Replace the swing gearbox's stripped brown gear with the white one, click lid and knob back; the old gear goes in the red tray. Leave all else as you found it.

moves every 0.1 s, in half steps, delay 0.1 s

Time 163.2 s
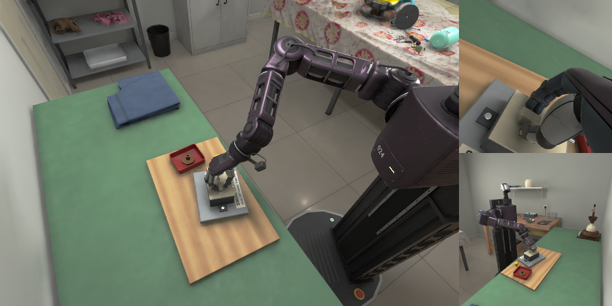C551 R497663349498599484401496484029t513519604i520561605m506561605r492535549l482534545e545599420

Ri500501500r500500503
Rr500500503l501499503
R501498497r500500502
R501488497
R502474499r500500501l500500501
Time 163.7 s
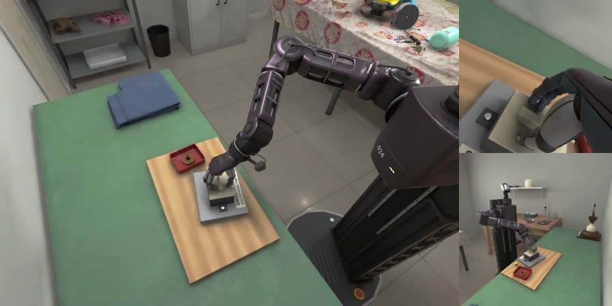C551 R497663349499599484401496484032t512517604i520562605m505562605r492534554l482532549e545599420

R503458507r500500501l500500501
R502448521503498501500
R498460548507498501500r500499501
R496478575511498500500e528476547
R494494597513498499500e535486559
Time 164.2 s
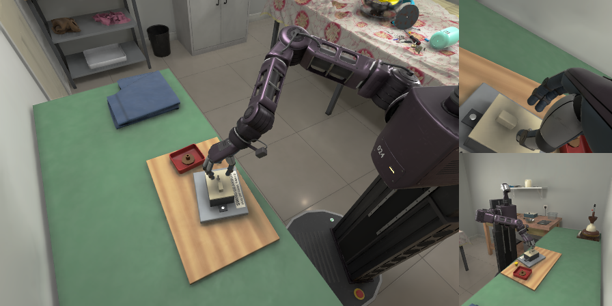C551 R497654356498599487402496483032t512517604i520562605m505562605r492534555l482532550e548593424

R494498606513496501500e542488565
R495506608515496500500e540500561
R495518599513496499500e538506556
R496542575511498500500
R499558550
